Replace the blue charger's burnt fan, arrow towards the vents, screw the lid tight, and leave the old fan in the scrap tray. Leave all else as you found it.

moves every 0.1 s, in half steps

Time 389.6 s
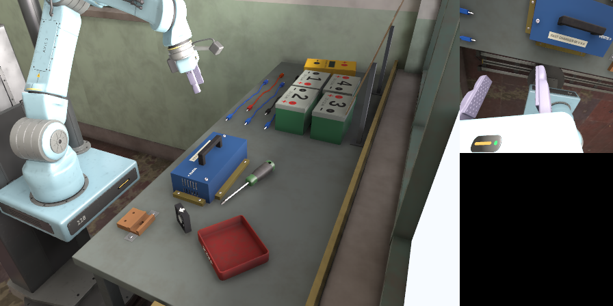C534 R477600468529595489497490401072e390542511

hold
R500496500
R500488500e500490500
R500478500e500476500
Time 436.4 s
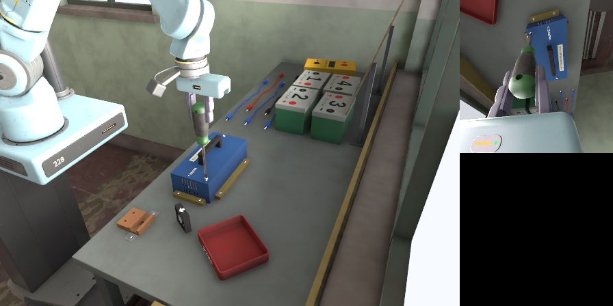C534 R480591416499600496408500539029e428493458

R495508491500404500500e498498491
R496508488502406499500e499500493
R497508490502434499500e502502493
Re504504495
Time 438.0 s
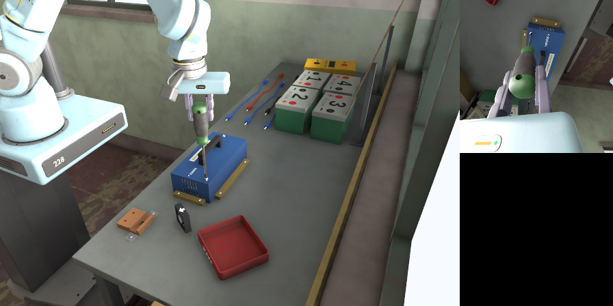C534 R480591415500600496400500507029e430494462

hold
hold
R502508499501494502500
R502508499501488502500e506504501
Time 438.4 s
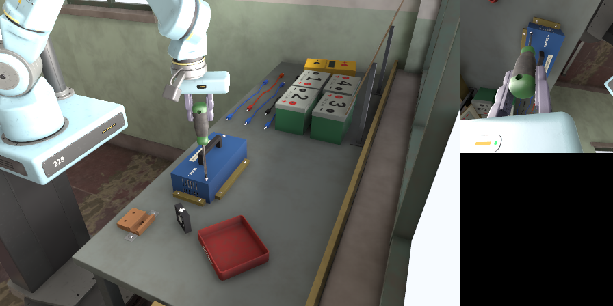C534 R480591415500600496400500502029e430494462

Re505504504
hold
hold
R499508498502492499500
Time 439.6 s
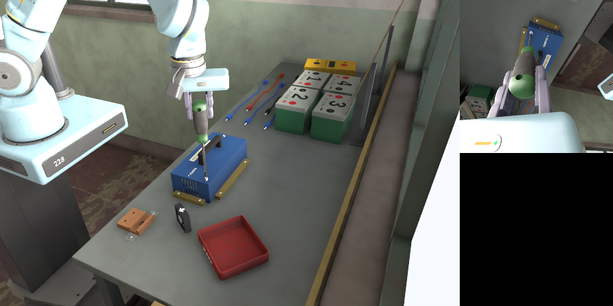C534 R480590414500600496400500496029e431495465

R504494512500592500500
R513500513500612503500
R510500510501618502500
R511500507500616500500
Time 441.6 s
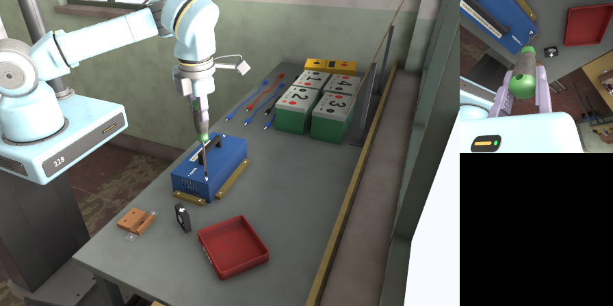C534 R485589410503600501545500411029e462554487

R486502498500604500500e509544495
R483500498502598499500e503518500
R487500503500596500500e500504503
R488500504500596500500e497502510
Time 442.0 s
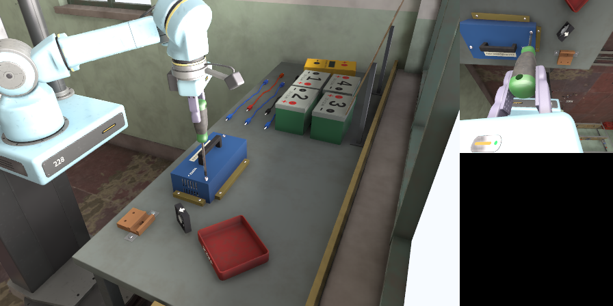C534 R482589410503600499472500404029e463560488

R489500506500594500500e495498514
R491500507500594500500e495500514
R493500511500592500500e496498511
R494500512500594500500e495500514
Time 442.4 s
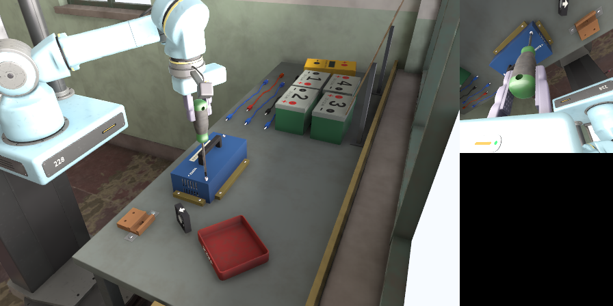C534 R480589412502600497416500446029e462560491

R496498511500592500500e495500514
R499500508500570500500e496498511
R501500504500534500500
hold
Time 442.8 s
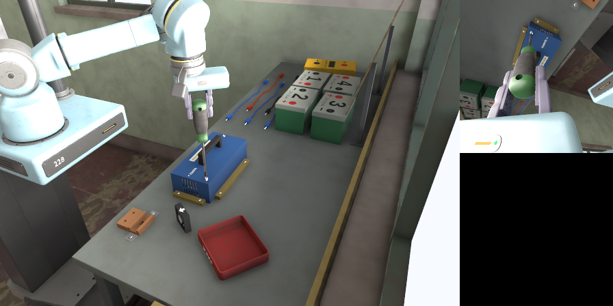C534 R480589414501600497401500485029e461560492

hold
hold
R498512501e498500507
R500522503e498502507
R501516502e498500507
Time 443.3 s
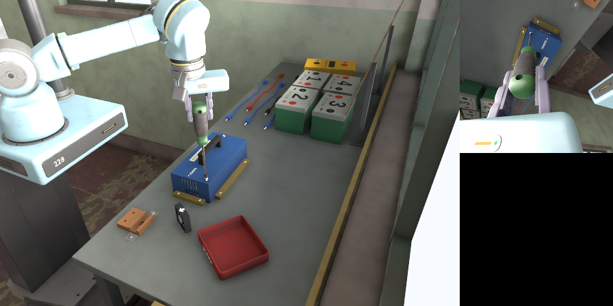C534 R479591414501600497401500485029e461560493

R500510500500494500500e498496504
R502510493501462502500e490452503
R504510489501434502500e480410500
R502510493500450500500e483430498
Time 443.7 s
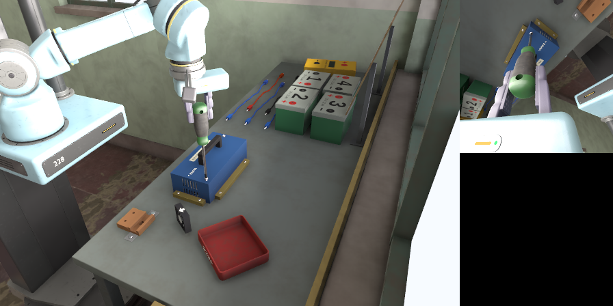C534 R480591413501600497406500467029e459549493

R502510499500480500500
hold
hold
R505508494501452502500
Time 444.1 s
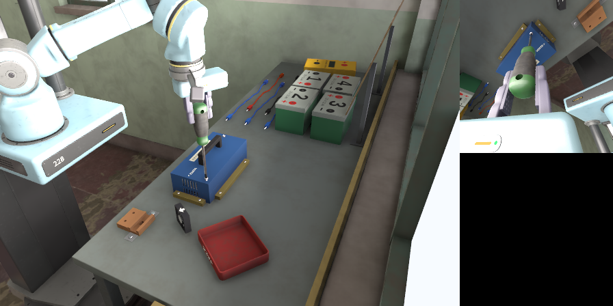C534 R480591413502600497412500452029e458545493

R509508488501406502500
R509508488500388500500
R511508491500386500500
R511508491500388500500
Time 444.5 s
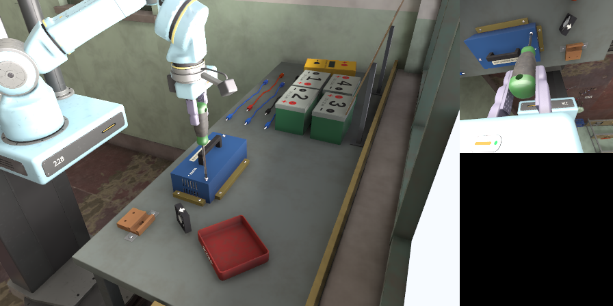C534 R482591411504600499469500405029e454532489

R512508493500386500500
R513508497500388500500
R516508501498386501500
R515508503498386501500e475450461
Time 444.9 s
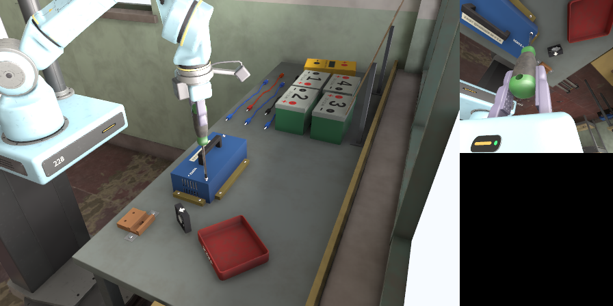C534 R485591410503600503551500414029e449519480

R515508506498386501500e475454461
R510508510497388500500e476460466
R509508508499386498500
R506508511499386498500
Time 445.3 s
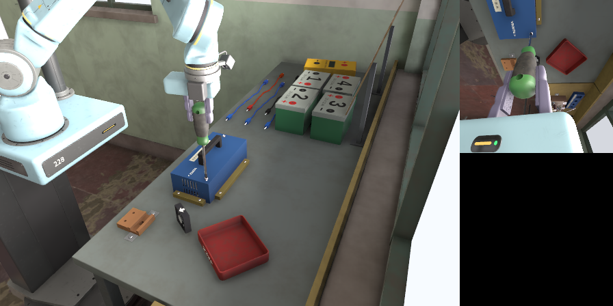C534 R487591412501600504596501471029e444509472

R504508512499384498500
R500508513498384497500e474466472
R497508512498388497500e474466470
R494508512498388497500e472470471
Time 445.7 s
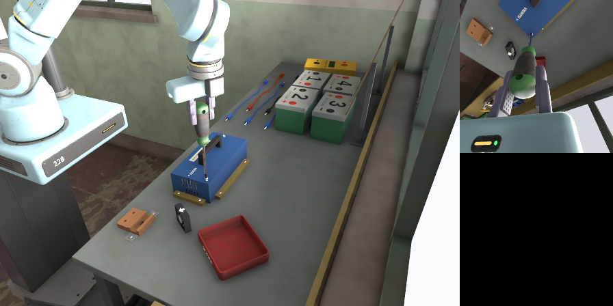C534 R487591415497600503578500562029e438502465

R491508512498388497500e472474471
R491508507500388497500e474476470
R488508504500386497500e475476468
R488508501500392497500e478480479
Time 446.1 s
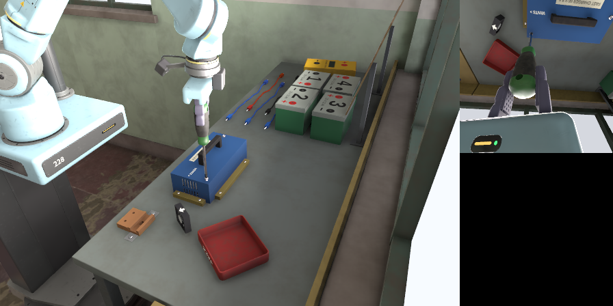C534 R485591417495600500506500600029e432496459

R487508500500396497500e485488491
R488508497500398497500e489492496
R488508497500400497500e490494497
R492508493502400499500e493494498
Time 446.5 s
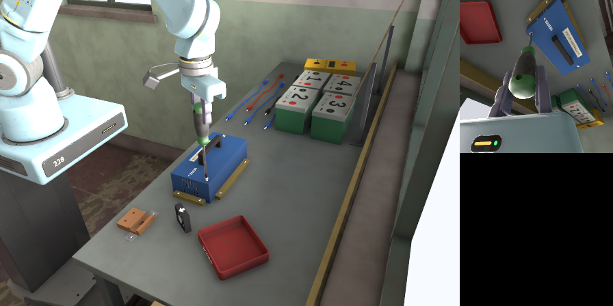C534 R482591417497600497435500576029e429493458

R491508492502402499500e496496495
R493508491502402499500e495496494
R494508489502404499500e495498491
R498508491500408500500e498500491
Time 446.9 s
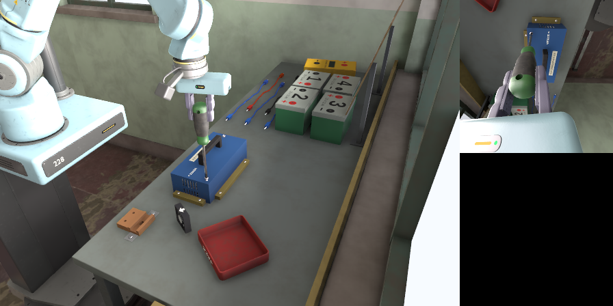C534 R480591415499600496402500522029e428492457

R498508494500436500500e501500494
hold
R500508500
hold
hold
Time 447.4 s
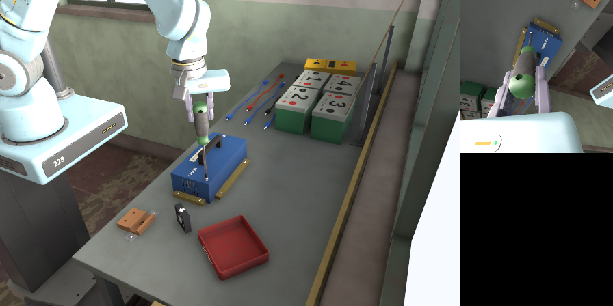C534 R480591414501600496401500486029e427492457

R501508502503532500500
R500508510502570499500
R502508509500560500500
R501508504500526500500
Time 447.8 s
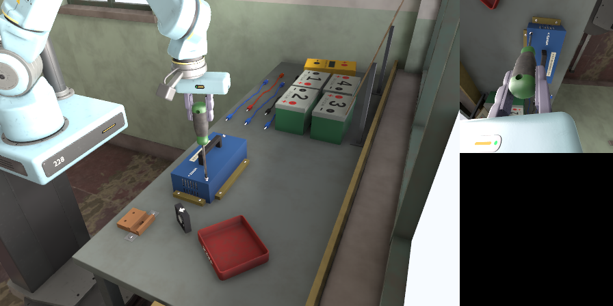C534 R480591415500600496402501520029e429494461

R504508502501506502500
hold
R501508502
R500508500502498499500
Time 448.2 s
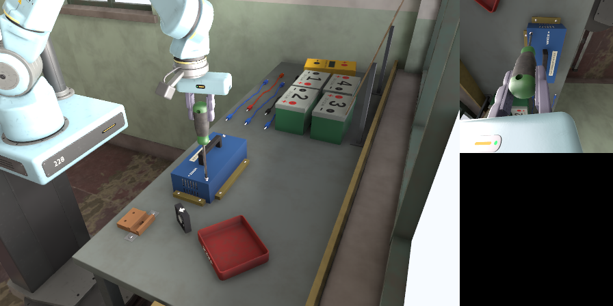C534 R480591415499600496403500522029e430494462

R499508498502484499500e503502498
R498508497502468499500e505504504
R498508497502472499500e505506504
Re504504499
